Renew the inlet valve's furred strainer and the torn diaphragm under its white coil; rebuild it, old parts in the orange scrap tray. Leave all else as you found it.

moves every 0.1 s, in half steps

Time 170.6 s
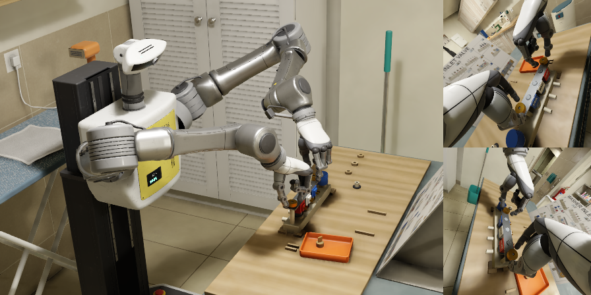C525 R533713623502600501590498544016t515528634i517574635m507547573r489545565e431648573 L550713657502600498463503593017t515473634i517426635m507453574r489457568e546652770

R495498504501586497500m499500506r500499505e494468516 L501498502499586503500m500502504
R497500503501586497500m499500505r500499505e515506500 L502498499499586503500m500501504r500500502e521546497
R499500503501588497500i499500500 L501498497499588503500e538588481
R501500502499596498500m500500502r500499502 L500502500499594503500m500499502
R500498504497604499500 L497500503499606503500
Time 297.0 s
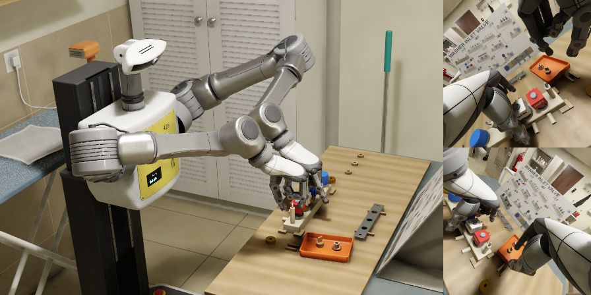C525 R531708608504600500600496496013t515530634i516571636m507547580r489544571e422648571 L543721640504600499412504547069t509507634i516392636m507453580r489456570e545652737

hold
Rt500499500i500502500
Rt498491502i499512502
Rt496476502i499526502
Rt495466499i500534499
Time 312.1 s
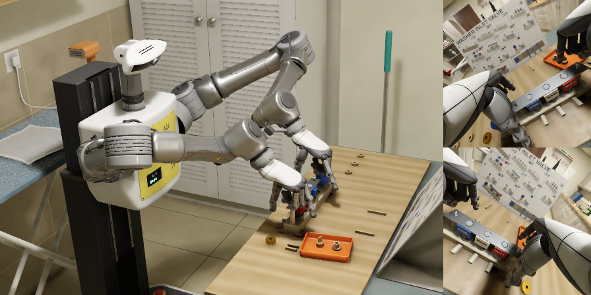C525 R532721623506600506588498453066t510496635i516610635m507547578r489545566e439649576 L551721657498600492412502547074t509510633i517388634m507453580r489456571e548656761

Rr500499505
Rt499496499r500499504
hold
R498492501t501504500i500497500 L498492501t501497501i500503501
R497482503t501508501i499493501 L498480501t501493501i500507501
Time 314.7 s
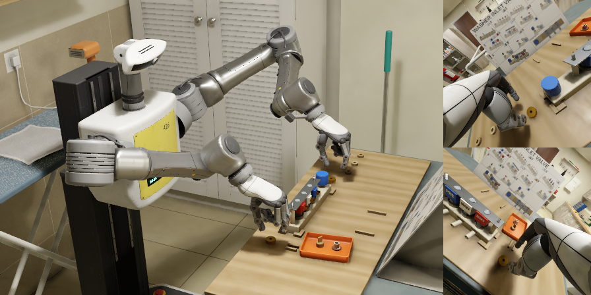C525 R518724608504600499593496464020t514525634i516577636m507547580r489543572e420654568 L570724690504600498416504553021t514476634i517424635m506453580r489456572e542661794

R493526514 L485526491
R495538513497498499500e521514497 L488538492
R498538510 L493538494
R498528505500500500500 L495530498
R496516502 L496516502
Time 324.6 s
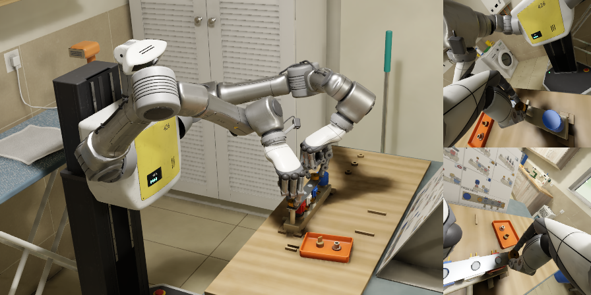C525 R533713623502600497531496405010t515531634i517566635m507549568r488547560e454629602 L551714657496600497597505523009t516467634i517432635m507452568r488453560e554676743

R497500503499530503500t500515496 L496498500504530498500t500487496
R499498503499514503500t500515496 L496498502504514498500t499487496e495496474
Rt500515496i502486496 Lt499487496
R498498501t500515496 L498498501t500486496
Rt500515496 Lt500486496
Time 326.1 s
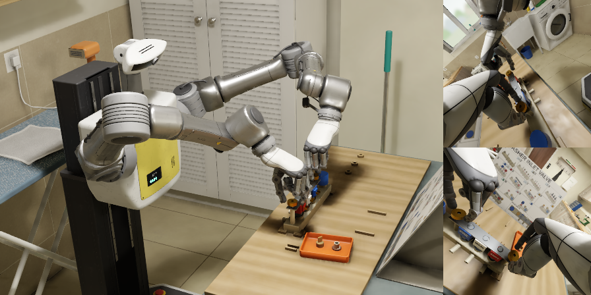C525 R533713623503600497594497467019t514525634i516573636m507547571r489546564e438636584 L551713657499600498540502592015t515471634i517428635m507452568r488453560e552665765

R498498501504402498500t500502500m500498506r500499506e444536452 L496496502496402500500i499499500m500501506r501503507e463420549
R497498499504408498500m500500507r501499505 L496496502497408499500i499499500m500500506r501503507
R497496499504414498500r501498504 L495496502496414500500i499499500m500499505r500501506
R500496500501418497500e499532478 L495498502496418500500m500499504r500500504
R503498501502416499500m499501502e520576461 L498500501497416499500r500500503
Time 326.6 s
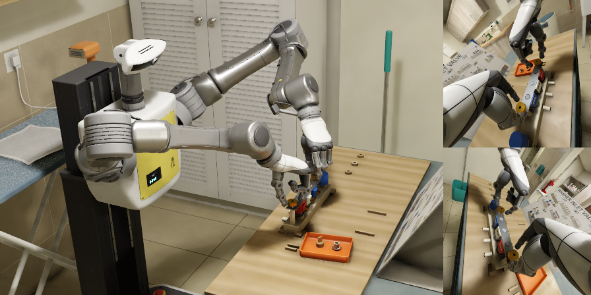C525 R533713623504600500590497544017t515527634i516574636m507547579r490544571e430643576 L551713658501600497463503593016t515472634i516426636m507452577r489456570e544650772

R501500502503410501500r500500501e538612453 L498500501499410498500m500500502
R497500499503402501500 L497500497499404498500m500500502
R496498502503394501500 L497498499501396497500e488464412
R496496506503388501500 L498498501501390497500m500500502
R496498506503386503500 L498498501501386497500m500501501e470456378
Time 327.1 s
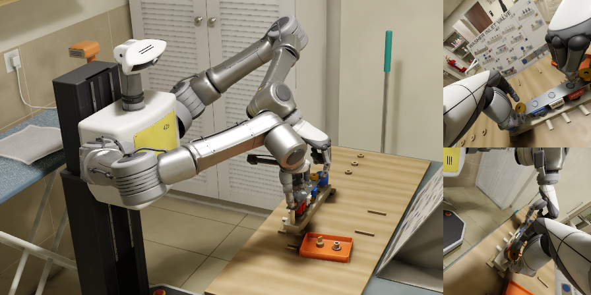C525 R533713623502600503521496598017t515527634i516574636m506547580r489544571e444665571 L551713657503600498404503529016t515472634i516426636m507452579r489456571e542642755

R497500503502390504500 L498500501502392499500m500501501
R498500505501406502500 L496498502504406498500t500501500e462470392
R498502505499426503500 L496498502504426498500e462476412
R497500503499450503500 L496498502504450498500
R497498503499470503500 L497500503504470498500
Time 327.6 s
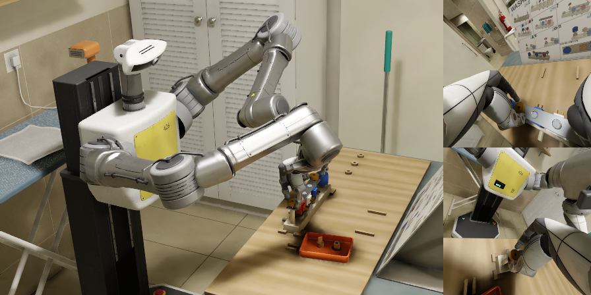C525 R532713623499600505456495590017t515527634i516574636m506547580r489544571e464673580 L551714657503600501407503464017t515473634i516426636m507453580r489456571e533635733

R500500504498486501500 L497500503502486499500
R500500504
hold
hold
Rt500503500i500496500 L499498503500502500500t500499500i500503500
R498498501498502501500t501506500i500494500 Lt500496501i500505500
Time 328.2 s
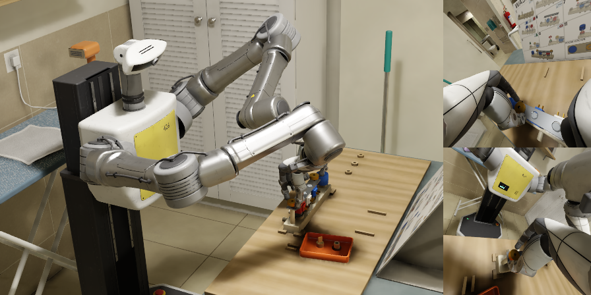C525 R532714623499600504453496588016t515528634i516574636m506547580r489544571e465673582 L551714657503600502408504461017t515473634i516427636m507453580r489456571e533635731

R498498501498504501500i500494500 L499498503500504500500i500506500
R497498503500506500500t500502500i500493500 L498498501500506500500t501496500i501506500
R497498503500510500500t500499500i500496500 L498498501500510500500i501506500
R497498503500514500500t501507498i501494498r500500499 L499498503500514500500t500496499i500504499
R498498501500520500500t502514496i502490496m500500497r500500497e488492492 L499498503499522498500t501491498i501509497m500500498r500500498
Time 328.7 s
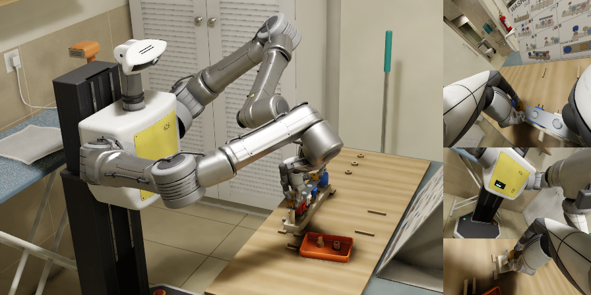C525 R532714623498600504460496591011t515530635i516567636m506547580r489544571e464673580 L551714657503600502406504467010t515469634i517432636m507453580r489456571e533635733

R498498501500530500500t502518495i502487495 L498500501500530500500t501485496i502513495m500500496r500500497
R498498501500546500500t502516496m500500497r500500497 L498498501500546500500t501484495i502514495r500500497
R499498503502562499500t501515496m500500497r500500497 L499498503498560501500t501484496m500500497r500500497
R499496503502574499500t501515496i502487496m500500497r500500497e434482463 L499498503498574501500t501485496m500500497r500500497e527518576
R499498503499582498500t501515496m500500497r500500497 L499498503498580501500t501485496m500500497r500500497
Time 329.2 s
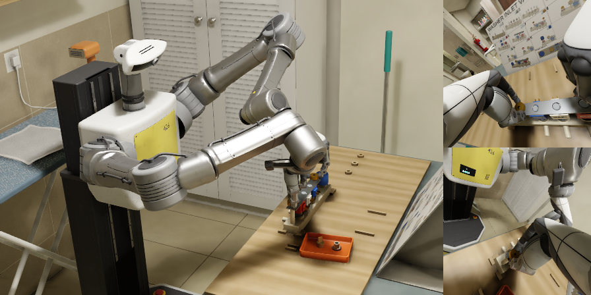C525 R533714623499600504503496600009t516532634i517567635m507548575r489544566e453670574 L551714657504600500401504511009t516468634i517433635m507453575r489456566e538638746

R498498501499584498500t501515496m500500497r500500497 L499498503497584499500t501485496m500500497r500499497
R498498501501586497500t501515496m500500497r500501497e426460480 L499498503498586501500t501485496m500500497r500499497
R498498501501586497500t502515496m500500497r500501497 L499498503498586501500t501485496m500500497r500499497
R498498501501586497500t502515496m500500497 L499498503498586501500t501485496m500500497e511530570
R498498501501586497500t502515496m500500497r500501498 L501498502498586501500t501485496m500500497r500499498
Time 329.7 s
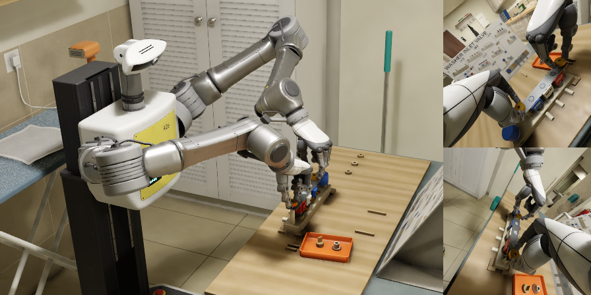C525 R533714623502600502571497571009t516532634i517567635m507548571r489545562e435658570 L551714657503600498435503576008t516467634i516433635m507453570r489455562e543646766

R498498501501586497500t502515496m500500497 L501498502498586501500t501486496i502515495m500499498
R498498501499586498500t502515496m500501498r499502499 L501498502498584501500t501486496m500499498r500499499
R499498503499586498500t502515496 L503498501499584503500t501486496
R499498503498586496500t502515496 L503498501499584503500t501486496
R498498501499586498500t502515496e536480523 L500498500499586503500t501486496
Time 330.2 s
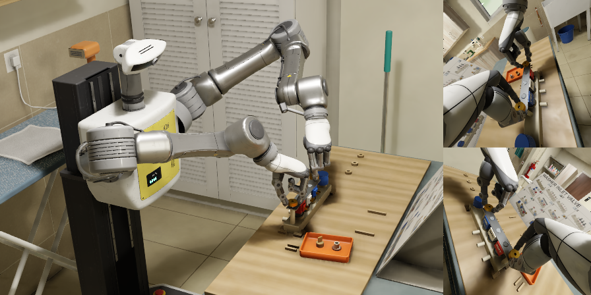C525 R533714623503600500600497502009t516533634i517568635m507549568r489547560e432649573 L551714657501600497505503600009t516467634i516433635m507452568r489454560e545652771

R500498500499586498500t501514496 L500498500499586503500t501486496
R501498502500586500500 L498498501499586503500t501486496
R498498501498586501500e567468554 L498498501501586502500t501486496e529562431
R496498502498586501500 L498500501501588502500t501486496
R496498502496586502500 L498498501503586501500t501486496
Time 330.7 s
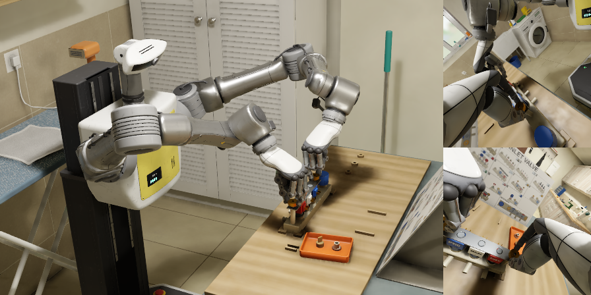C525 R533714623504600499579496439009t516533634i517568635m507549568r489547560e445641584 L551714657499600496567504574009t516467634i516433635m507452567r489454560e553667758

R498498501498584501500e572472571 L497500499503584501500t501486496e504532400
R498498501499574503500 L496500500503576501500t501487496
R496498502499562503500 L496498500503562501500t500487496
R496498502497544503500 L496498500503544501500t500486496
R496498502497528503500t502515496 L496498500503528501500t500486496
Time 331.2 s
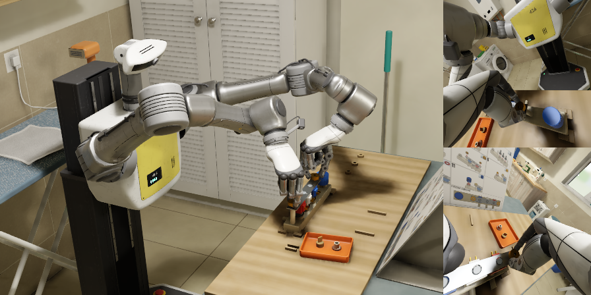C525 R533714623502600496524496403009t516533634i517567635m507549568r489547560e458636597 L551714657496600498599504516009t516467634i516433635m507452567r489454560e553673740

R496498502498514501500 L496498500503514501500t500486496
R496498500500506500500 Lt500486496
Lt500486496
Lt500486496
Rt501511497i501490497 Lt500490498i502512497
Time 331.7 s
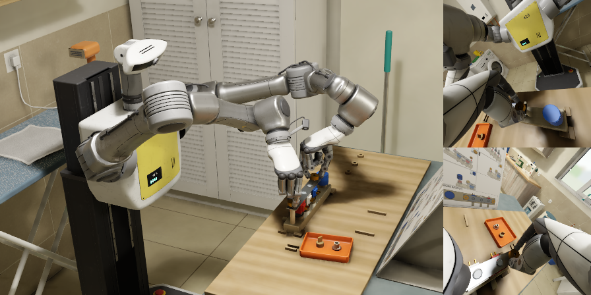C525 R533714623501600496518496402009t516533634i517567635m507549568r489547560e460636599 L551714658495600499599505510009t516467634i516433635m507452567r489454560e552673738

R497498499500496500500t500504499i500496499 L498498501500496500500t500497499i501504499
R497496499500486500500t500499500i500501500 L498498501500488500500t500501500i500499500e500494509
R498496501500466500500 L498498501499466498500
R498496501500442500500i500501500 L498496501501440497500t500501500
R498496501500416500500t500500499i500501500e441522434 L496496502500414500500t500501500i500500499e504480588
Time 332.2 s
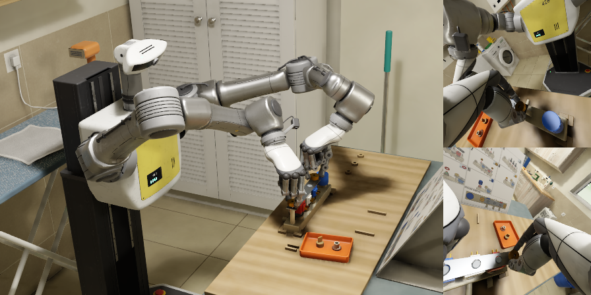C525 R533713623501600496546496411013t515530635i517569636m507549568r489547560e455637594 L551714657497600499592503540012t515469634i516430636m507452567r489454560e553671745

R497496499502396499500t500498500i500503500 L498494501498396501500t500503500i500498500
R496496500502386499500t500497500i500504500e413542416 L498494501497388499500t500504500i500497500e484450608
R496498500502386499500 L496494502497386499500t500502500
R496498502501392497500t500499500m500499504r500498504 L496496502497394499500m500501505r500502504e462420569
R498498501504400498500m500499506r500499505 L496496502496400500500m500502508r500501506
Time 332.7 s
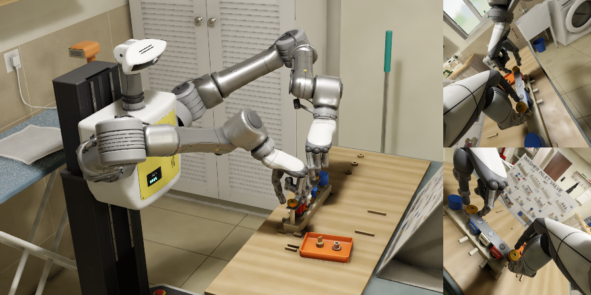C525 R533713623503600498598497478018t515527634i517573636m507548569r489546561e436646576 L551713657499600498529502596017t515472634i516427636m507452569r489454561e548656768

R499498498504406498500t500501500m500500506r500499506e458520475 L496496502496408500500m499501509r500501506e451408517
R500498500504410498500m500501505r501499506 L495496502496412500500m499500503r500501506
R500496500504414498500m500501504e500530485 L495498502497414499500m500500502r500501505e481462491
R501496502502412499500r500498504e523572473 L496500502497412499500m500500502
R501498502502408499500m500500502r500499502e545606469 L500500500499408498500
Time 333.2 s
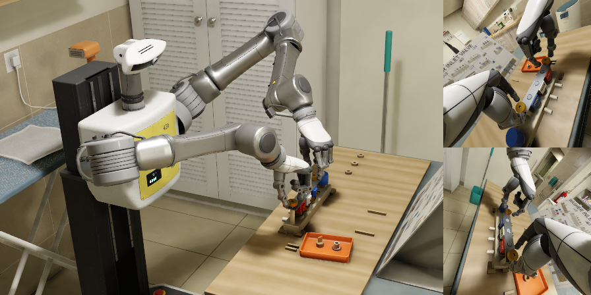C525 R533713623503600501579497561017t515527634i517573636m507549577r489544570e432654570 L551713658501600497445503584016t515472634i516426636m507454577r489456571e540642769

R499500503503400501500m500500502 L499498498499402498500m500500502
R496498502503392503500 L497496497501394497500m500500502
R496496506503386501500m500499501 L496498500501386497500m500499502e473460383
R496500506503384501500m500499501 L498498501501384497500
R498500505502394504500m500499501 L496500502503394497500e461472380
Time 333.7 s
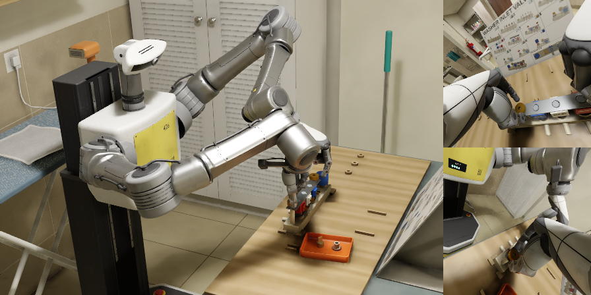C525 R532713623501600504495496600017t515527634i517573636m507547579r489543571e451673572 L551713657503600499400503503016t515472634i517426636m507453580r489456571e535634746

R500502504500412504500m500499501e590516557 L496500502504412498500
R498500505499434503500 L496498502504434498500
R498498505498456501500m500500501e546498535 L497498503502458499500
R498498505499476503500 L497500503501476497500
hold
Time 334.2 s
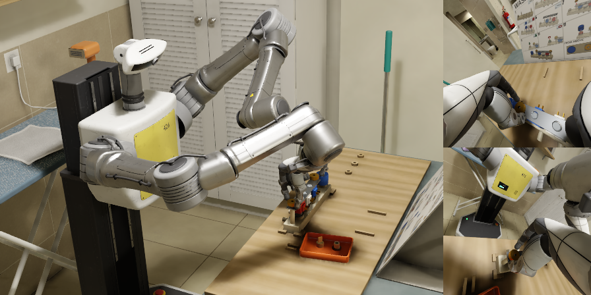C525 R532714623498600504453495588016t515527634i517573636m507547580r489543571e465675581 L551714658504600501408504460016t515472634i516426636m507453580r489456571e529631731

R499500503498498501500 L498498501502498499500
hold
hold
Rt501505500i500496500 Lt501496500i500504500
R497498503500502500500t501506500i500495500 L499500503500502500500t501495500i500505500
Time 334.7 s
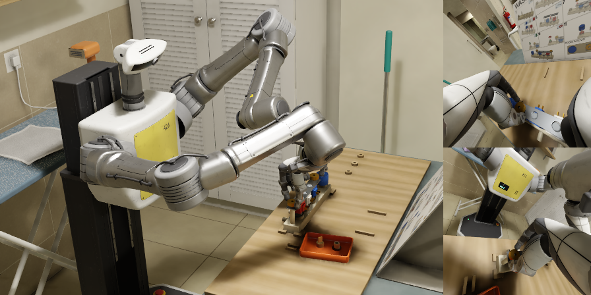C525 R532714623498600504453496588013t515530635i517571636m507547580r489543571e466675581 L551714657504600502408504461014t515470634i517428636m507453580r489456571e529631730

R497498503500504500500t501506500i500495500 L499500503500504500500t501495500i500506500
R499498503500506500500t500500499i500494500 L499498503500506500500t500501500i500506500
R499498503500508500500t501504499i500497499 L499498503500508500500t500497499i500503499
R499498503500514500500t501510497i501492497m500500498r500500499 L499498503500514500500t501491498i501508497m500500498r500500499
R498498501500522500500t502516496i502488496m500500496r500500497 L498498501500522500500t501488497i501510497m500500496r500500497
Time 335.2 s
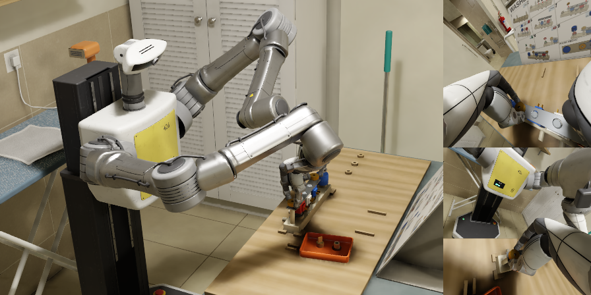C525 R532714623498600504461496592010t515531634i517568635m507547579r489544570e464675580 L551714657503600502405504469011t515469634i516432635m507453579r489456570e530631732

R498498501500530500500t502517496i502486496 L499498503500530500500t501491498i501507498
R496498502500546500500t501516496m500500497r500500497e463492475 L499498503498546501500t500492498m500500497r500500497
R497498503500562500500t501515496m500500497r500500497 L499498503498560501500t500491498i501508498m500500497r500500497e523512562
R499496503499574498500t501515496m500500497r500500497 L500498504497572499500t501490497i502509497m500500497r500500497
R499498503501580497500t501515496m500500497r500500497 L499498503499582498500t501488497i502510497m500500497r500499497
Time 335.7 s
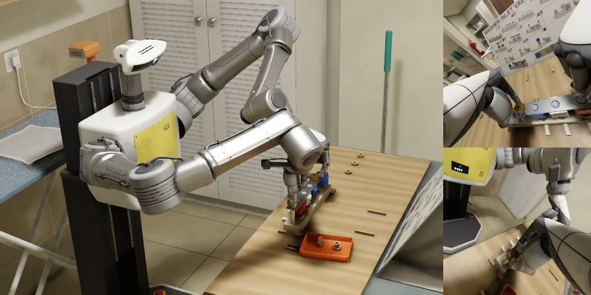C525 R532714623499600503503497600009t516532634i517567635m507547574r489544566e453672573 L551714657504600500401504510010t515468634i517433635m507453574r489456566e534633744

R499498503501586497500t501515496m500500497r500501497e423470468 L500498504500586500500t501487496i502511496m500500497r500499497e533534590
R498498501501586497500t501515496m500500497r500501497 L500498504498586501500t501486496i501512496m500500497r500499497
R498498501501586497500t501515496m500500497 L500498504498586501500t501486496m500500497r500499497
R500498500501586497500t501515496m500500497r500501498e442448497 L502498504498586501500t501486496m500500497e516534572
R500498500499586498500t501515496m500501497 L502498504498586501500t501487496m500499498r500499499
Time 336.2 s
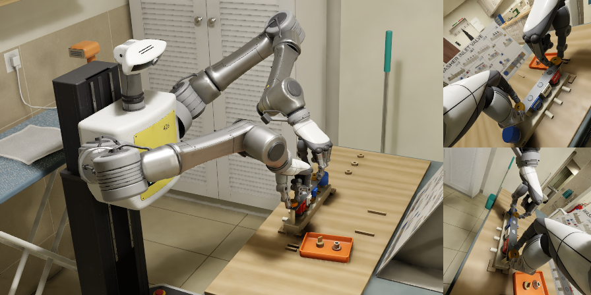C525 R533714623502600502576497565009t516532634i517567635m507548569r489545561e435661568 L551714657503600498441503581009t516467634i517433635m507452569r489454561e540641765

R498498501499586498500t501515496r500501499 L502498504496586502500t501487496
R497498503499584498500t501515496r500501499 L502498504497584503500t500487496i502513496m500499499
R499498503501584497500t501515496 L504498500498582501500t500488497e522540510
R498498501499584498500t501515496 L503498501500582500500t500488497
R500498500499586498500t501514496i502486495 L503498501500586500500t500487496
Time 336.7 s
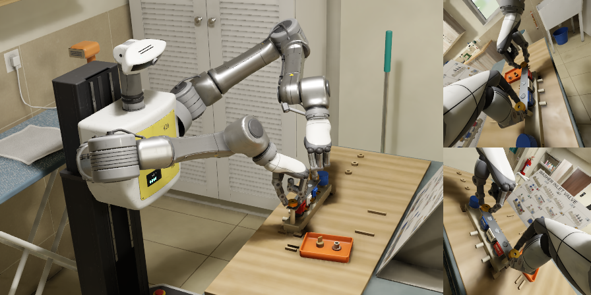C525 R533714623503600501600497496009t516533634i517568636m507548568r489546560e432653571 L551714657501600497511503599009t516467634i517432635m507451568r489454561e544649771

R499498503497586499500t501514496 L500498500499588503500t500487496
R499498503497586499500t501514496 L498498501499586503500t500487496
R498498501497586499500t500514496e567468549 L498498501501586502500t500487497
R498498501497586499500t500514496 L498498501501586502500t500487497
R498498501496586502500t500514496 L498498501501586502500t500488497e516544406
